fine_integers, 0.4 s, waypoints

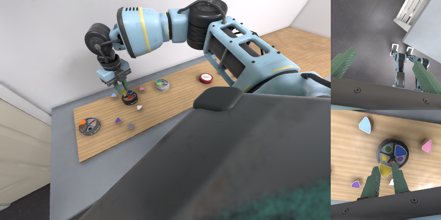R 574 -181 895, -1 -1 -100, 9 -100 1, 23. L 360 318 998, -1 0 -100, 0 -100 0, 110. Base. Head -46 54. Camera 182 -52 1250, 41 -42 -81, -72 -70 0
57389,-18050,89495,31285,1368,-180,2300,36019,31846,99806,31406,6,-105,11000,0,0,0,-7997,9486

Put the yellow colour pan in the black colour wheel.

57638,-17858,89100,31288,1829,-115,2001,35978,31802,99824,31399,5,-102,11000,-25,-3,-1,-7994,9484
